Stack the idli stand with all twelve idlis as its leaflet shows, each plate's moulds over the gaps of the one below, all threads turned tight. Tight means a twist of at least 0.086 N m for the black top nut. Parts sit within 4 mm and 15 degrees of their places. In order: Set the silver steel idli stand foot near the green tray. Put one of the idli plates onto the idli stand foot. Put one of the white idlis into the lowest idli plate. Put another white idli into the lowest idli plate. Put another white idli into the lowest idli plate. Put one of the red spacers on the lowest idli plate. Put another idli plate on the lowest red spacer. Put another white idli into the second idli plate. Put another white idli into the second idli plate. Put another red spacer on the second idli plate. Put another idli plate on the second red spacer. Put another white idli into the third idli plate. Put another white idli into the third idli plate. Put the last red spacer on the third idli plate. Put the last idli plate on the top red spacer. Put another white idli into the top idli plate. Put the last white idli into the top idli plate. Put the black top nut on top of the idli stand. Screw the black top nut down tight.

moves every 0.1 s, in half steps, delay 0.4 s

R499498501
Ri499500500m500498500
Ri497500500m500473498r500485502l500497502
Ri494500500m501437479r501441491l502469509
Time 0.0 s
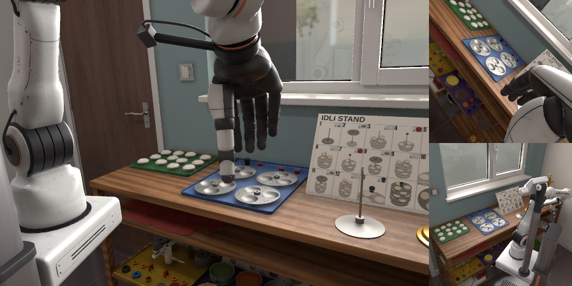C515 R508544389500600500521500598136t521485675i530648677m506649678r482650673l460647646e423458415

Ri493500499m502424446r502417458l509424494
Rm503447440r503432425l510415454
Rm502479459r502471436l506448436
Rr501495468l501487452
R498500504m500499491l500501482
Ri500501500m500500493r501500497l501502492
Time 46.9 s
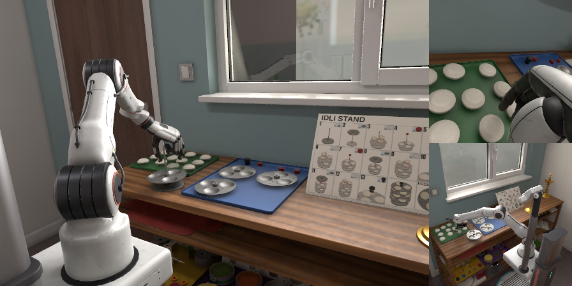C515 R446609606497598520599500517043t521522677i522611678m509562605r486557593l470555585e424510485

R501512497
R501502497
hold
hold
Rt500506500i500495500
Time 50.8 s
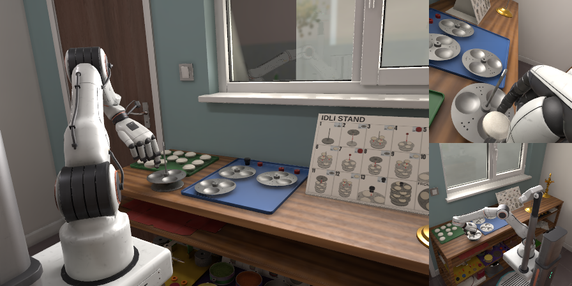C515 R433599563514598516571501429028t522533676i522601677m509563594r486559584l469558576e416502476

R501506497
R500514500
R500526500
R500532500
R501528497
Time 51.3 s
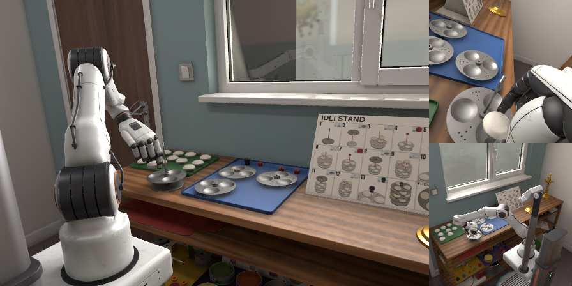C515 R436599561515598514568500427028t522533676i522601677m509563594r486559584l469558576e418502477

R501516497
R501506497
hold
hold
hold
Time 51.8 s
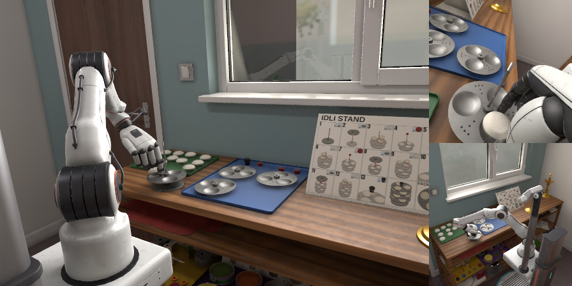C515 R436607562515598514568500426028t522533676i522601677m509563594r486559584l469558576e417505479

hold
R501498497t500502500i500497500
Rt500501500i500499500
Rt500499500i500501500
Rt500499500i500502500
Rt500498500i500502500
Rt500497500i500502500
Rt500493500i500506500m500500502r500499502l500499502
Rt500492500i500506500m500499506r500499503l501498504
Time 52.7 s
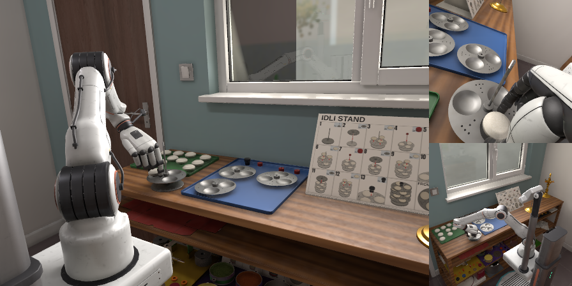C515 R436608562515598514568500427029t522532677i522602678m509563594r486559584l469558576e417505480

Ri500505500m500499508l501498506
Rm500499507r500500503l501499505
Rm500500504r500500503
Rt500499500i500501500m500500502r500500503l500500502
R501496497m500500502r500500503l500500502
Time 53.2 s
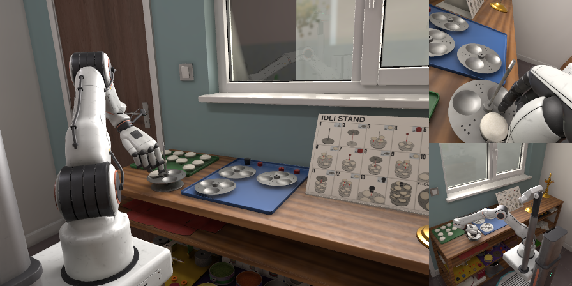C515 R436608562515598514568500427039t521525677i522608678m509563597r486558586l469556578e417505480

R501482497r500500503
R496468500500498500500r500500503
R472464513500490500500
R448472526500480500500
R434484534500472500500
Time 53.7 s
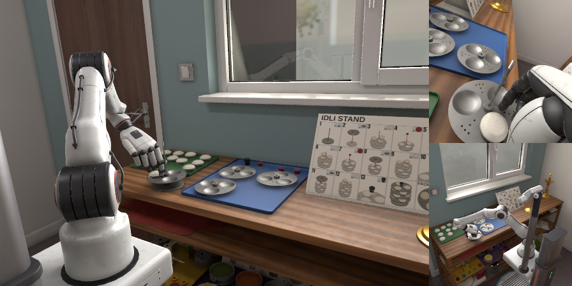C515 R436607562515598514568500427043t522522677i522611678m509562605r486558590l469555584e417505480

R436494540500466500500
R456502554502464499500
R478506566503464501500
R505506572503464501500
R527506573503464501500
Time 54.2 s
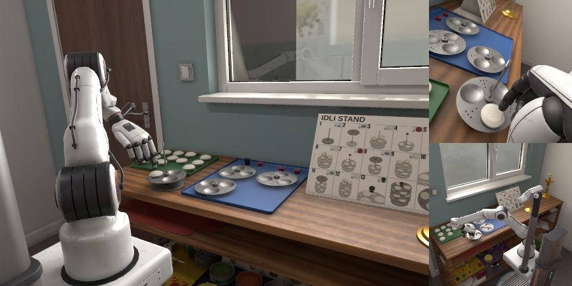C515 R426601567513598515577500437043t522522677i522611678m509562606r486558593l469555585e413505479

R541506573503464501500
R548506569503464501500
R551506567503462501500
R555504565503464501500
R558504563504464500500
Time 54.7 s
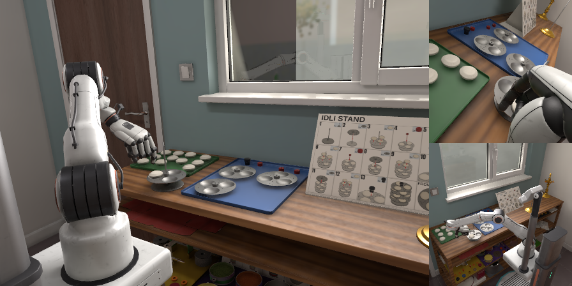C515 R421602583508598518593499462043t522522677i522611678m509562606r486558593l469555585e410511484

R560506562506464501500
R560504562506464501500
R560502559503464501500
R559504557503466501500
R557504554504468500500
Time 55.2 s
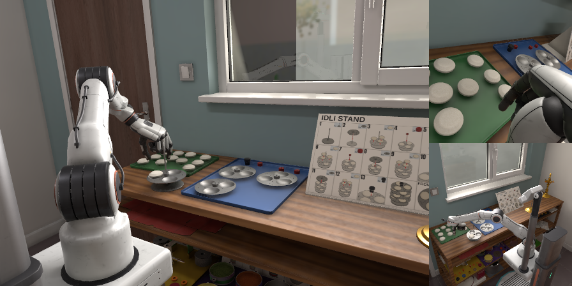C515 R433605602501598519600500496043t522522677i522611678m509562606r486558593l469555585e417515488

R544502541504476500500
R530500526506484501500
R516498511
hold
R502496499
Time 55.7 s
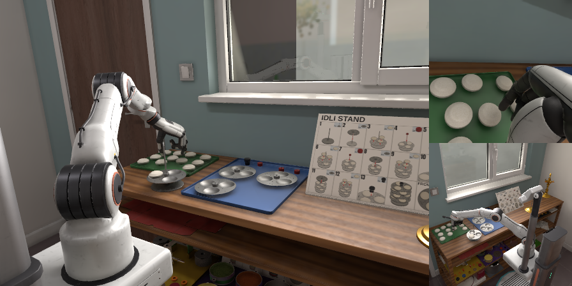C515 R449607620494598518595500532043t522522677i522611678m509562606r486558593l469555585e427520492

R502496499502500499500
R503500498
R513508501
R520516506
R517528504
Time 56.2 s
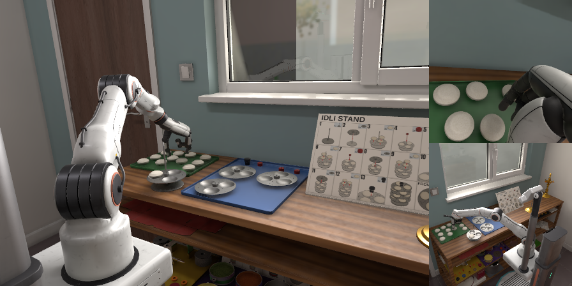C515 R453607624492598519592500538043t522522677i522611678m509562606r486558593l469555585e429521493

R507534500
R502532499
R501524497
R501512497
hold
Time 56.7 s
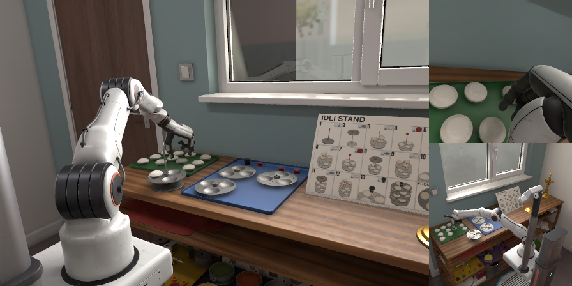C515 R456610625492598519592500538043t522522677i522611678m509562606r486558593l469555585e431524495

hold
hold
hold
Rt500504500i500498500
Rt500506500i500496500
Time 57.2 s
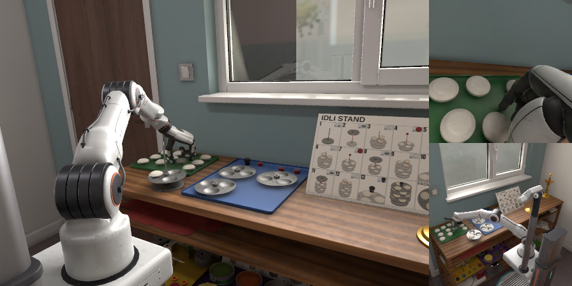C515 R456617626492598519592500539043t522522677i522611678m509562606r486558593l469555585e431526496

Rt500506500i500496500
Rt500505500i500496500
Rt500504500i500496500
Rt500504500i500496500
R501498497t499500500i500496500
Rt500503500i500498500m500500499l501500499
Rt500505499i500497499m500500496r500500496l501501496
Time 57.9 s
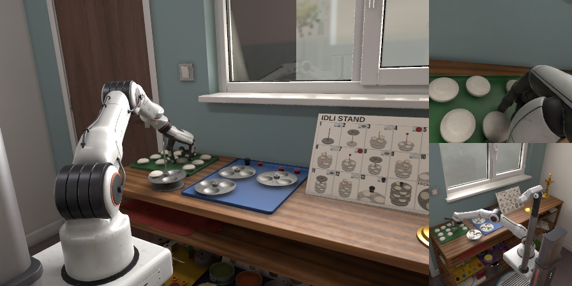C515 R456617626492598519592500538034t522529677i522606678m509562606r486558593l469555585e431526496

Rm500499495
Rt500506499i500496500m500500495r500500496l501500496
Ri500495500m500500495r500500496l500501497
Rm500500496r500500496l500501497
R501496497m500500496r500501497l500501497
R501484497
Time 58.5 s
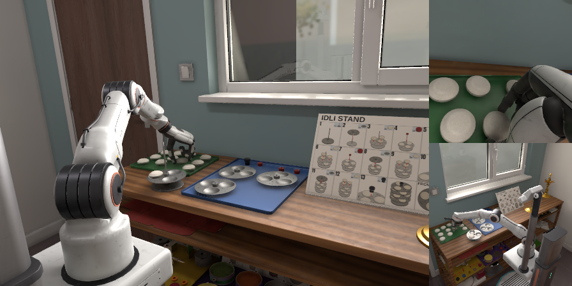C515 R456617626492598519592500538031t521531677i522604678m509562603r486558591l470556582e431526496

R500468493500498500500i501495499m500501498r499502498
R500454481500490500500
R500450467500482500500
R501454457500474500500
R502464454500468500500
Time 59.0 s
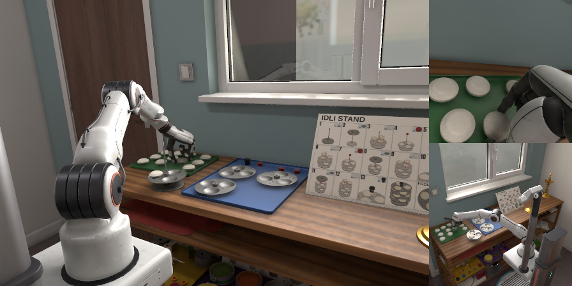C515 R456616625492598519592500538029t521532676i521603678m509562595r486558585l470557577e431526496

R502470451498466501500
R501470450499466503500
R500472451499464503500
R501476450498464501500
R501482450498466501500
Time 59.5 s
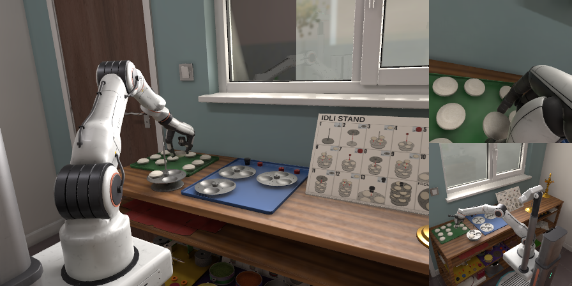C515 R456605617489598518583499555029t521532676i522602678m509562594r486559584l469557577e433510485

R500484448499466503500
R499488446499466503500
R500490448499466503500
R500492451499466503500
R500494451499466503500t501504500l501500499
